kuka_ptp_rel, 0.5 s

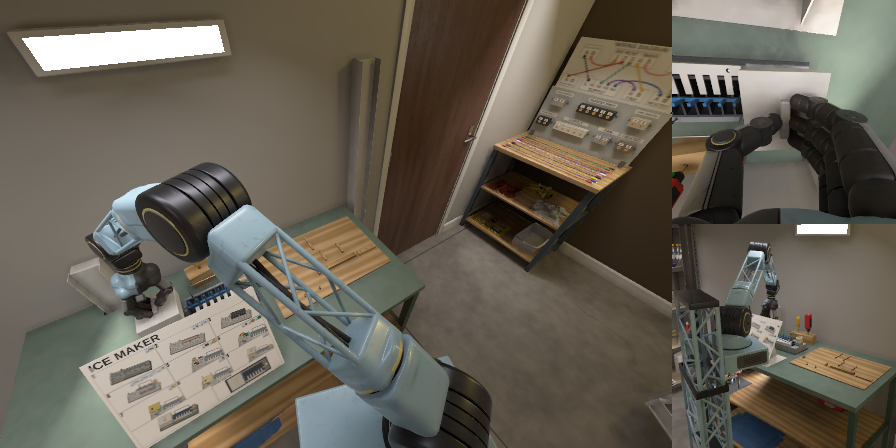R joints -47 52 5 74 2 51 -61, 576 656 170, -5 11 -99, -33 94 12, 7, tips 0 -14 174, 30 16 178, 0 16 178, -30 17 178. Torso joints 631. Base. Camera 20 184 928, 71 -17 -69, -24 -97 0

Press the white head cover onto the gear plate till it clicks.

PTP_REL {A1 -1.10, A2 0.79, A3 -1.01, A4 -0.39, A5 -0.83, A6 -0.05, A7 1.45}
GRIP(0.0)
